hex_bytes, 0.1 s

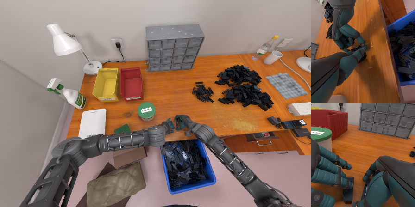R 144 707 202, -43 90 -2, -5 0 100, 35, tips 15 12 125, 15 81 125, 6 43 74, -10 40 66. L 29 684 145, -33 94 9, -78 -22 -58, 20, tips 55 -104 74, 27 -142 98, 9 -137 117, -17 -145 98. Base. Head -9 63. Camera 1473, 0 89 45, 100 0 0

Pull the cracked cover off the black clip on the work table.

800800800800800800A1A8008008008008008008008008008008008007FA7FC7FF800800800CE38008008008008008007F97DF7EE800800800800800800800800
